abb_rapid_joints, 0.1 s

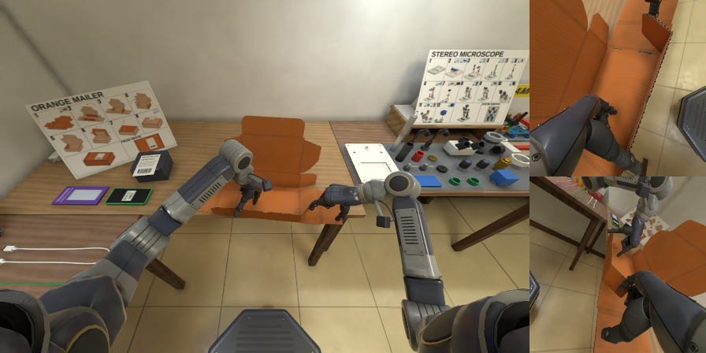R joints 61 31 -52 94 70 -93 -60, 445 -205 806, 4 17 -98, 36 92 17, 51, tips 15 1 124, 16 91 126, 6 43 74, -10 41 65, -21 39 59. L joints 16 51 -59 82 42 -98 6, 476 60 798, -32 31 -89, -69 57 45, 68, tips 21 14 123, 14 -94 127, 6 -44 68, -10 -41 61, -22 -40 55. Torso joints 502. Base. Head 0 48. Camera 109 -3 1361, 67 0 -74, 0 -100 0
T_ROB_R: MoveAbsJ [60.5,31.4,-51.9,94.0,70.4,-93.2,-60.4], vmax, fine, tool0;
T_ROB_R: g_MoveTo 51.2;
T_ROB_R: Set_thumb [14.9,1.2,124.4];
T_ROB_R: Set_index [15.6,91.4,125.8];
T_ROB_R: Set_middle [6.1,43.4,74.4];
T_ROB_R: Set_ring [-10.1,40.6,65.5];
T_ROB_R: Set_little [-21.4,39.1,59.4];
T_ROB_L: MoveAbsJ [15.9,51.1,-58.5,82.1,41.7,-98.2,6.1], vmax, fine, tool0;
T_ROB_L: g_MoveTo 67.7;
T_ROB_L: Set_thumb [21.5,14.1,122.6];
T_ROB_L: Set_index [13.6,-93.7,126.9];
T_ROB_L: Set_middle [6.3,-43.6,68.5];
T_ROB_L: Set_ring [-9.7,-41.2,60.6];
T_ROB_L: Set_little [-21.7,-40.3,54.7];
Set_torso [501.7];
Set_base [0.0,0.0,0.0];
Set_head [-0.1,48.0];

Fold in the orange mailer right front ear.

T_ROB_R: MoveAbsJ [53.0,34.3,-51.5,90.6,70.8,-89.5,-55.1], vmax, fine, tool0;
T_ROB_R: g_MoveTo 51.4;
T_ROB_R: Set_thumb [15.0,2.2,124.3];
T_ROB_R: Set_index [15.2,91.7,125.5];
T_ROB_R: Set_middle [6.1,43.4,74.0];
T_ROB_R: Set_ring [-9.8,40.7,64.8];
T_ROB_R: Set_little [-21.3,39.1,59.0];
T_ROB_L: MoveAbsJ [16.6,50.2,-59.1,81.6,41.5,-97.6,5.0], vmax, fine, tool0;
T_ROB_L: g_MoveTo 53.2;
T_ROB_L: Set_thumb [15.1,4.7,125.4];
T_ROB_L: Set_index [14.6,-94.4,126.8];
T_ROB_L: Set_middle [6.3,-43.6,67.7];
T_ROB_L: Set_ring [-9.8,-41.3,60.8];
T_ROB_L: Set_little [-21.4,-40.3,54.7];
Set_head [0.1,48.1];
